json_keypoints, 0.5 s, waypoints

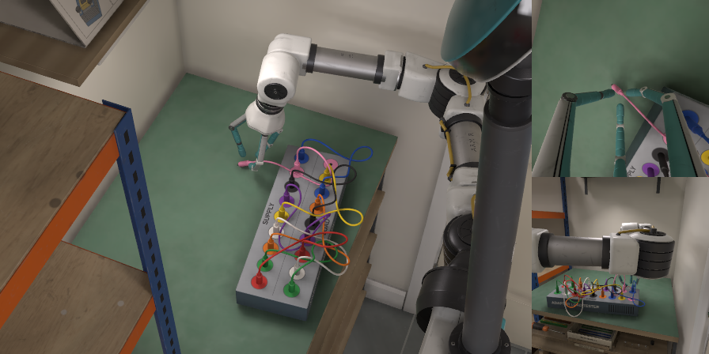R 592 -457 50, 23 -1 -97, -97 2 -23, 26, tips 0 -19 200, 17 10 200, -17 9 200. Base. Camera 99 602 1486, 24 -56 -79, -92 -39 -1
{"arm": {"points": [564.2, -456.1, 166.4, 613.9, -457.3, 54.9, 569.3, -456.2, 44.4], "thumb": [0.0, -19.0, 199.5], "index": [17.0, 9.9, 199.7], "middle": [-16.8, 9.5, 199.5]}, "base": [0.0, 0.0, 0.000]}

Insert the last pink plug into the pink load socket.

{"arm": {"points": [572.5, -459.5, 130.4, 622.6, -458.1, 18.9, 577.4, -459.2, 8.2], "thumb": [0.0, -19.7, 199.7], "index": [17.5, 10.1, 199.3], "middle": [-17.4, 9.8, 199.6]}, "base": [0.0, 0.2, 0.000]}
